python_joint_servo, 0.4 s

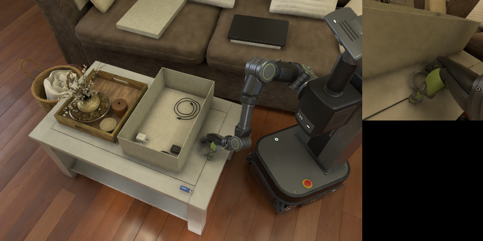R joints 126 4 29 104 87 66 11, 519 -122 14, 53 0 -85, -5 -100 -2, 61, tips 16 -2 113, 17 100 109, 6 50 71, -12 46 64, -26 44 58. Torso joints 352. Camera 834 503 1176, -18 -57 -80, -93 36 -4
arm.servo_j([2.198, 0.063, 0.497, 1.809, 1.514, 1.154, 0.191])
arm.gripper.move(0.061)
arm.move_thumb(0.016, -0.002, 0.113)
arm.move_index(0.017, 0.100, 0.109)
arm.move_middle(0.006, 0.050, 0.071)
arm.move_ring(-0.012, 0.046, 0.064)
arm.move_little(-0.026, 0.044, 0.058)
torso.move(0.352)

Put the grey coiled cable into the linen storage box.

arm.gripper.move(0.049)
arm.move_thumb(0.016, 0.004, 0.113)
arm.move_index(0.017, 0.088, 0.104)
